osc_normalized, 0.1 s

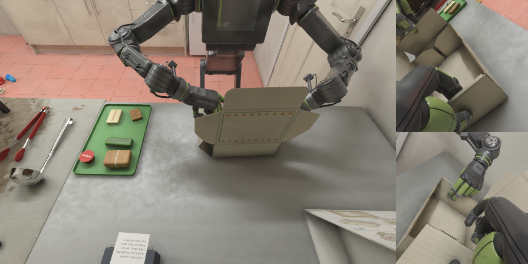R 492 -106 120, 0 28 -96, -2 96 28, 36, tips 15 12 111, 15 82 112, 6 44 74, -10 40 66, -22 39 60. L 473 120 45, 3 -13 -99, 2 99 -13, 1, tips 16 -40 124, 23 -56 124, 6 -55 123, -10 -44 55, -22 -42 50. Base. Camera 952 -154 588, -63 0 -77, -1 100 1

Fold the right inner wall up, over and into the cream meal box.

[-0.002, 0.080, 0.010, -0.019, -0.005, 0.000, 0.26, 0.000, 0.000, 0.000, 0.000, 0.000, 0.000, 0.000, 0.000, 0.000, 0.000, 0.000, 0.000, 0.000, 0.000, 0.000, 0.002, 0.002, -0.001, 0.000, 0.000, 0.000, 1.00, 0.000, 0.000, 0.000, 0.000, 0.000, 0.000, 0.000, 0.000, 0.000, 0.000, 0.000, 0.000, 0.000, 0.000, 0.000, 0.000, 0.000, 0.000]
